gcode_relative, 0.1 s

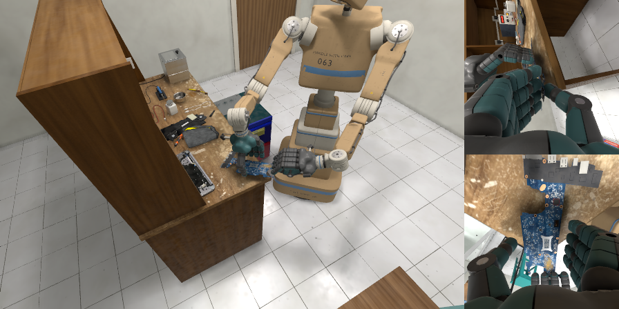R 642 -308 66, 5 18 -98, -100 9 -3, 105, tips 0 -67 180, 43 64 184, 14 64 184, -14 64 184, -43 64 184. L 627 -170 59, 7 -93 -37, -3 37 -93, 0, tips 0 15 179, 43 -11 183, 14 -11 183, -14 -11 183, -43 -11 183. Camera 1354 -90 953, -62 -26 -74, -32 95 -7

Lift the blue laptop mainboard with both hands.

T1 G91 G1 X-0.1 Y0.8 Z-4.0 A0.0 B0.0 C0.0 S105.8
T2 G91 G1 X0.0 Y0.0 Z0.0 A0.0 B0.0 C0.0 S0.0
